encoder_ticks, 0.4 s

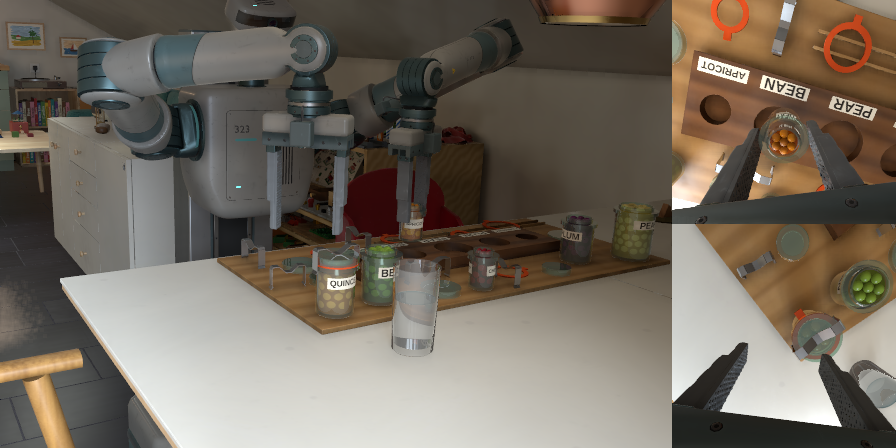R joints 112 29 -98 76 -72 97 -89, 690 -193 906, 0 0 -100, 70 71 0, 87. L joints 124 30 -113 110 117 -77 96, 537 123 860, -1 1 -100, -43 90 1, 55. Torso joints 461. Base. Camera 1633 -708 1171, -83 50 -24, 51 86 3
3320,2373,931,2912,1227,3150,1041,87,3461,2384,764,3295,3376,1169,3145,55,461,0,0,2048

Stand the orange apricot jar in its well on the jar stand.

3319,2374,931,2914,1227,3149,1042,87,3448,2242,768,3200,3406,1204,3323,45,462,0,0,2048
